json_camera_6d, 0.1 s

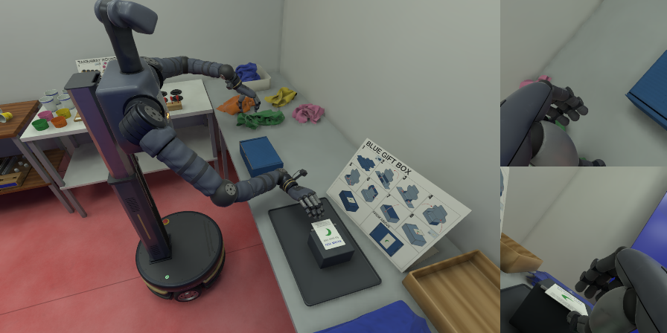R 253 181 949, 43 89 -16, 28 -29 -91, 24, tips 15 27 124, 21 66 125, 4 67 126, -13 67 122, -27 69 109. L -8 -303 1336, 1 75 66, -100 2 0, 59, tips 15 -10 125, 21 -84 126, 4 -84 126, -12 -84 122, -27 -87 109. Base. Camera 867, -2 -75 -66
{"right": {"position": [0.253, 0.181, 0.949], "rotation": [0.860, -0.344, 0.377, 0.283, -0.294, -0.913], "gripper": 0.024, "thumb": [0.015, 0.027, 0.124], "index": [0.021, 0.066, 0.125], "middle": [0.004, 0.067, 0.126], "ring": [-0.013, 0.067, 0.122], "little": [-0.027, 0.069, 0.109]}, "left": {"position": [-0.008, -0.303, 1.336], "rotation": [0.012, 0.662, -0.749, -1.000, 0.016, -0.001], "gripper": 0.059, "thumb": [0.015, -0.010, 0.125], "index": [0.021, -0.084, 0.126], "middle": [0.004, -0.084, 0.126], "ring": [-0.012, -0.084, 0.122], "little": [-0.027, -0.087, 0.109]}, "base": [0.000, 0.000, 0.000]}

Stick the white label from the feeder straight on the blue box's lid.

{"right": {"position": [0.254, 0.188, 0.954], "rotation": [0.863, -0.342, 0.373, 0.279, -0.293, -0.915], "gripper": 0.024, "thumb": [0.015, 0.027, 0.124], "index": [0.021, 0.067, 0.125], "middle": [0.004, 0.066, 0.126], "ring": [-0.013, 0.068, 0.122], "little": [-0.027, 0.069, 0.109]}, "left": {"position": [-0.008, -0.304, 1.335], "rotation": [0.011, 0.662, -0.750, -1.000, 0.016, -0.001], "gripper": 0.059, "thumb": [0.015, -0.010, 0.125], "index": [0.021, -0.084, 0.126], "middle": [0.004, -0.084, 0.126], "ring": [-0.012, -0.085, 0.122], "little": [-0.027, -0.087, 0.109]}, "base": [0.000, 0.000, 0.000]}
